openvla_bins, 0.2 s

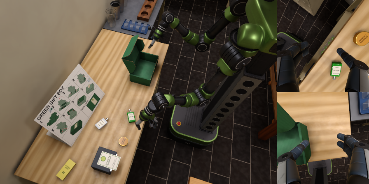R 103 -384 1528, -34 33 88, 34 -83 45, 75, tips 0 -47 145, 12 45 147, -12 46 147. L 52 213 1213, 2 69 73, -98 17 -13, 75, tips 0 47 145, 12 -45 146, -12 -45 147. Base. Camera 2089, 3 -52 -85

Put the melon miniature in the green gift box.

128 128 128 128 128 128 153 128 128 128 128 128 128 128 128 128 128 128 128 128 128 128 152 128 128 128 128 128 128 128 128 128 166 111 128
